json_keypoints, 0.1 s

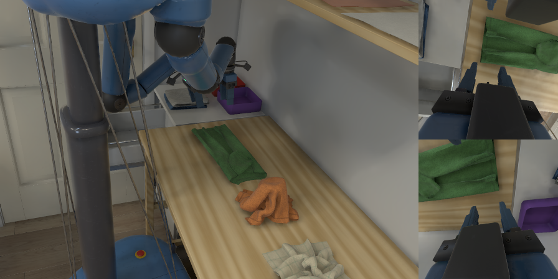R 491 228 933, 9 -7 -99, 5 100 -6, 49. L 364 247 934, 28 -7 -96, -4 -100 6, 49. Base. Camera -288 -1078 1665, 41 75 -52, 90 -44 7
{"right": {"points": [480.2, 235.9, 1052.3, 489.0, 193.3, 935.3, 492.7, 262.1, 930.9]}, "left": {"points": [331.3, 254.8, 1049.4, 363.1, 212.4, 936.3, 365.8, 281.0, 932.3]}, "base": [0.0, 0.0, 0.000]}

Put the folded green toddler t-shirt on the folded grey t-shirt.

{"right": {"points": [480.4, 236.0, 1031.0, 489.2, 193.4, 914.0, 492.9, 262.2, 909.5]}, "left": {"points": [331.4, 254.9, 1028.1, 363.2, 212.5, 915.0, 365.9, 281.1, 911.0]}, "base": [0.1, 0.0, 0.000]}
